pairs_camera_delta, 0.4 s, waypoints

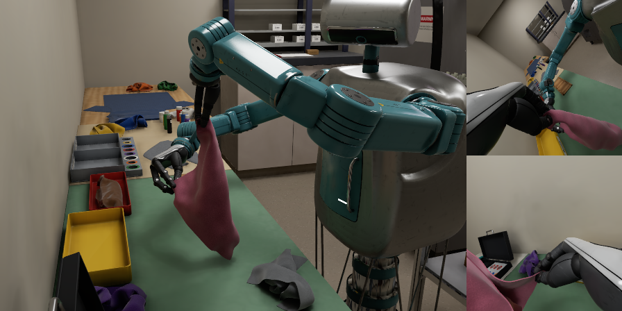R -147 75 1121, 31 71 -62, -93 9 -37, 0, tips 14 41 125, 24 49 125, 4 51 126. L -65 -75 1000, -12 90 41, 18 43 -89, 0, tips 15 -43 122, 21 -53 124, 5 -52 124. Base. Camera 589, 0 -95 -31

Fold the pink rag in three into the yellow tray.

R: position x=-4 y=-38 z=+26 rotation rx=+9.7 ry=-0.5 rz=+6.5 grip=+1 thumb thumb_x=+3 thumb_y=+23 thumb_z=-9 index index_x=-5 index_y=-14 index_z=-6 middle middle_x=+0 middle_y=-8 middle_z=-4 | L: position x=+2 y=+10 z=-5 rotation rx=+0.1 ry=+3.2 rz=+1.2 grip=+1 thumb thumb_x=+2 thumb_y=-13 thumb_z=-6 index index_x=-1 index_y=+9 index_z=-4 middle middle_x=-1 middle_y=+3 middle_z=-1 | base forward=+0 left=-1 turn_left=+0.0
